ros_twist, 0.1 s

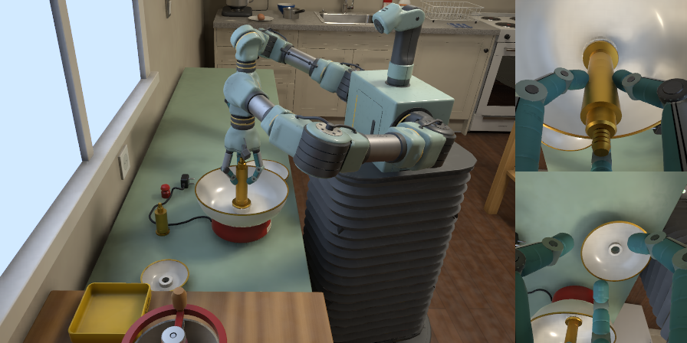R 407 -236 202, -1 0 -100, -87 48 1, 59, tips 0 -38 146, 32 19 146, -33 19 146. L 485 84 160, 1 0 -100, 92 40 1, 27, tips 0 21 146, 18 -12 146, -19 -10 146. Base. Camera 680 1027 733, -21 -84 -50, -97 23 3

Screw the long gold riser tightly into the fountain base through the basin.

right_twist: {linear: {x: 0.000, y: 0.000, z: 0.000}, angular: {x: 0.00, y: 0.00, z: 0.00}}
right_gripper: {position: 0.059}
right_thumb: {thumb_x: 0.000, thumb_y: 0.000, thumb_z: 0.000}
right_index: {index_x: 0.000, index_y: 0.000, index_z: 0.000}
right_middle: {middle_x: 0.000, middle_y: 0.000, middle_z: 0.000}
left_twist: {linear: {x: 0.002, y: 0.003, z: -0.002}, angular: {x: 0.01, y: 0.01, z: -2.04}}
left_gripper: {position: 0.010}
left_thumb: {thumb_x: 0.000, thumb_y: -0.041, thumb_z: -0.034}
left_index: {index_x: -0.043, index_y: 0.026, index_z: -0.057}
left_middle: {middle_x: 0.043, middle_y: 0.025, middle_z: -0.052}
cmd_vel: {linear: {x: 0.000, y: 0.000}, angular: {z: 0.00}}
